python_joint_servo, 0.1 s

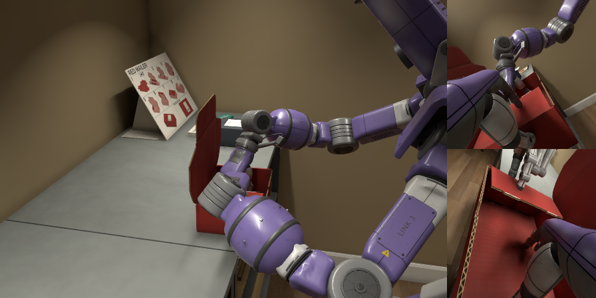R joints 89 14 -51 80 68 -75 -30, 564 55 814, 2 1 -100, 21 98 2, 68, tips 17 -12 122, 16 100 125, 6 43 75, -10 40 66. L joints 57 51 -14 101 109 -71 -56, 496 186 877, 12 -45 -88, -24 85 -47, 29, tips 15 -18 124, 14 -81 126, 7 -43 74, -10 -40 66. Torso joints 327. Base. Camera 152 1011 1385, 40 -84 -37, -90 -43 0
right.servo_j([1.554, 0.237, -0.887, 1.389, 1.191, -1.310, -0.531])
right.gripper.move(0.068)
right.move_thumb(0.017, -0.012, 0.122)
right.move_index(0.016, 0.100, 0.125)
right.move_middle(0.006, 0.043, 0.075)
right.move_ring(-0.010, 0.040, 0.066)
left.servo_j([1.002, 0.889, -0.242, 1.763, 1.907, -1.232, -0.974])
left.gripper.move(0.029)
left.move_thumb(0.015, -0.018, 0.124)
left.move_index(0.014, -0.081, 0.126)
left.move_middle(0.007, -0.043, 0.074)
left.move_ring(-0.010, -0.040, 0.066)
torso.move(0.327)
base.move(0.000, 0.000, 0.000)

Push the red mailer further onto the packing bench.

right.servo_j([1.541, 0.238, -0.893, 1.382, 1.190, -1.304, -0.541])
right.gripper.move(0.053)
right.move_thumb(0.019, -0.008, 0.123)
right.move_index(0.018, 0.091, 0.127)
left.servo_j([1.004, 0.887, -0.245, 1.761, 1.903, -1.233, -0.973])
left.gripper.move(0.028)
left.move_index(0.014, -0.077, 0.126)
